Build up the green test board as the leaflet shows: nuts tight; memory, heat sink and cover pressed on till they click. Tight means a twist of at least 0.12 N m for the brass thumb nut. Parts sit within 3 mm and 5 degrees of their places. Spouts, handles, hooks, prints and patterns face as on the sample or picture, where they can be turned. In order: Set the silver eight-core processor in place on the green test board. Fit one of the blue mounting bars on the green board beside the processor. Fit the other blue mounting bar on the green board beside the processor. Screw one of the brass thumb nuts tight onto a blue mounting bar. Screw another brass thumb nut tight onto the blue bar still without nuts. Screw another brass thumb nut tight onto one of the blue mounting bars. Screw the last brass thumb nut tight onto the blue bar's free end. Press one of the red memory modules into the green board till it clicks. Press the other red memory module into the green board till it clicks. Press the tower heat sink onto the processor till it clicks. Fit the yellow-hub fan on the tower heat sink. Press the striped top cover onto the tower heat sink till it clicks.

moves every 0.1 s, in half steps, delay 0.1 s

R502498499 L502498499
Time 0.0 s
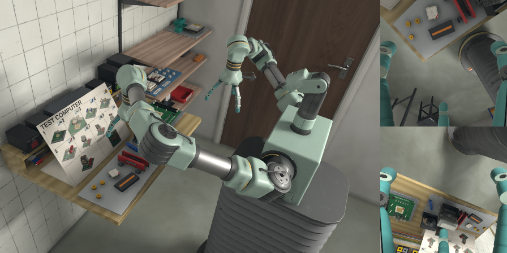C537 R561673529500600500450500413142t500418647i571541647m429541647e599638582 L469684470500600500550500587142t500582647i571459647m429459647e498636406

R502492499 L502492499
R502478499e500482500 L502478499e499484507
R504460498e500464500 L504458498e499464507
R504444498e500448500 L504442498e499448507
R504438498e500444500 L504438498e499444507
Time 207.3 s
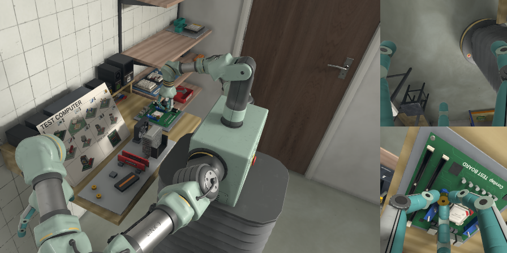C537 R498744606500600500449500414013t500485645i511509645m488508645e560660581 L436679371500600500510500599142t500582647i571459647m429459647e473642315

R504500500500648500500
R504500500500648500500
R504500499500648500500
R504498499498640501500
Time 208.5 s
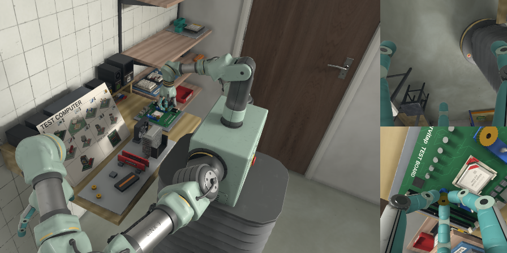C537 R498744607500600500410500543014t500485645i512509645m488508645e561662581 L436679371500600500510500599142t500582647i571459647m429459647e473642315

R504498499500448500500t500499500i499500500m499500500
R504496499500406500500t500500501i500499500m500499500e494490500
R504496499500374500500t500501500m501499500
R502496499500360500500t500501500
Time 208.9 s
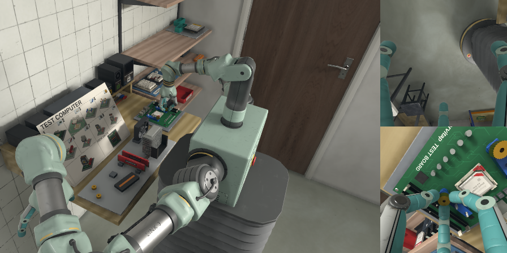C537 R498743606500600500401500512016t500484646i512511645m487509645e561662581 L436679371500600500510500599142t500582647i571459647m429459647e473642315

R502496499500356500500m502499499
R502496499500354500500t500500499
R502496499500354500500i499497499
R502496499500354500500
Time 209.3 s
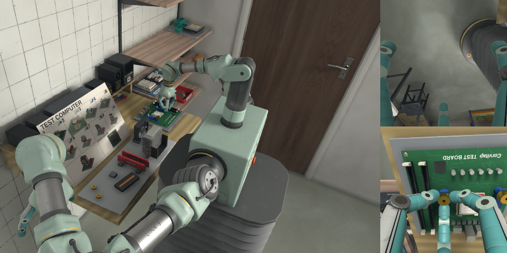C537 R498743606500600500423500437016t500484645i512511645m487509645e560660582 L436679371500600500510500599142t500582647i571459647m429459647e473643316

R504496499500354500500i499496499m503499499e489490500
R504496499500354500500t500501500
R502496499500354500500
R502498499500354500500m504499498
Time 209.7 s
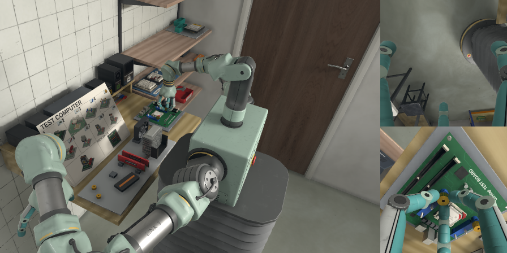C537 R498743606500600500504500400016t500484645i512510645m486509646e560659581 L436679371500600500510500599142t500582647i571459647m429459647e473642315

R502496499500354500500t500502499i499497499
R502496499501354502500
R502496499501352502500m504499498
R502496499501352502500
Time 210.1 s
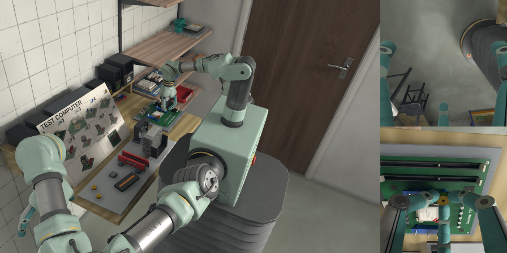C537 R498743606500600500576500435015t500484645i512509645m487508645e559658581 L436679371500600500510500599142t500582647i571459647m429459647e473642315

R502496499500354500500m504499498e489492500
R502496499500354500500t500503499m505499498
R502498499500354500500i498497498
R502496499500354500500
